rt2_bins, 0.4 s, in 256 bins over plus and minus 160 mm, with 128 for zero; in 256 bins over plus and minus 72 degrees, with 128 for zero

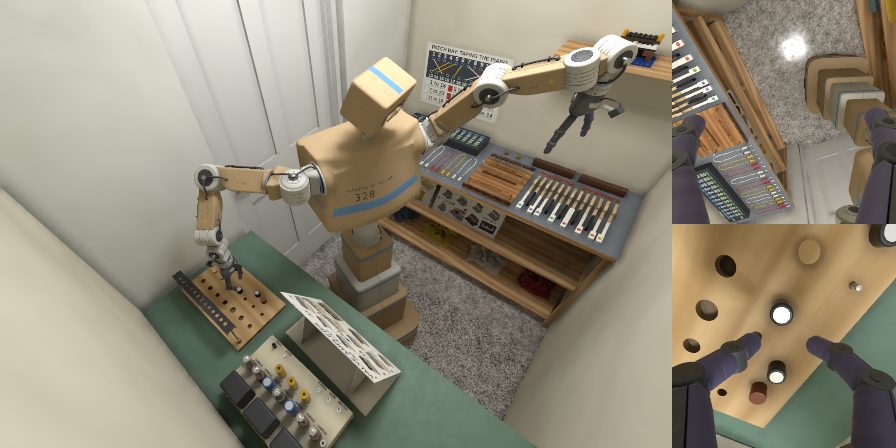R -70 -589 92, 0 1 -100, -77 64 1, 37, tips 0 -27 146, 0 26 147. L 387 436 647, 0 0 -100, 0 -100 0, 126, tips 0 75 146, 0 -74 147. Base. Camera 798 -489 1227, -61 27 -74, 47 88 -7

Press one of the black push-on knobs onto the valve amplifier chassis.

0 60 123 116 128 127 115 181 128 128 128 128 128 128 128 128 128 128 128 128 0 128 128 128 128 128 128 128 128 128
